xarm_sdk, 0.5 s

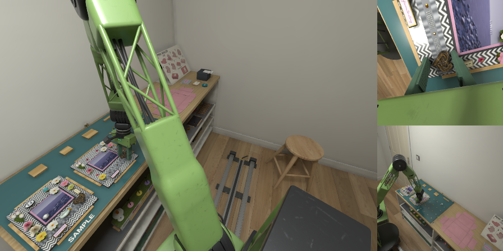R 600 -49 29, -7 27 -96, 96 27 0, 48. Base. Camera -2 131 671, 52 -58 -63, -74 -67 0
arm.set_servo_cartesian([599.7, -49.4, 28.7, 179.8, -15.9, 105.5])
arm.set_gripper_position(394)
base.move(0.0, 0.0, 0.0)

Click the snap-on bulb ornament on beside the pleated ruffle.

arm.set_servo_cartesian([591.0, -73.3, 60.3, 176.3, -12.7, 122.0])
arm.set_gripper_position(263)
base.move(0.0, 0.1, 0.0)
